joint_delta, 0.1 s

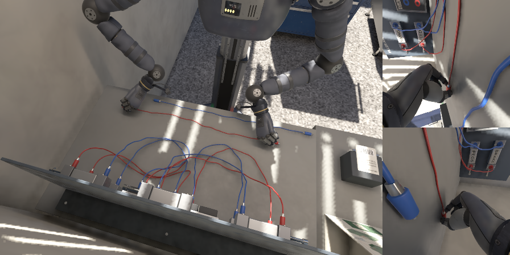R joints 25 65 -99 112 -26 -89 77, 297 -435 12, 5 -77 -64, 100 6 1, 2, tips 15 36 125, 15 61 127, 6 43 74, -10 40 66, -21 39 60. L joints -9 30 -55 109 -50 -90 39, 320 245 12, 11 76 -64, -99 13 -1, 2, tips 15 -35 125, 15 -61 127, 7 -43 74, -10 -40 66, -22 -40 59. Torso joints 865. Base. Camera 780 11 848, -46 -13 -88, -24 97 -1

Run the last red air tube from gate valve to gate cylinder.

R500501500500502502500498t502514495i503484494m500500497r500500497l501500497 L499501501499503500500498t502484494i503518493m500500497r500500497l501500497 B500500500
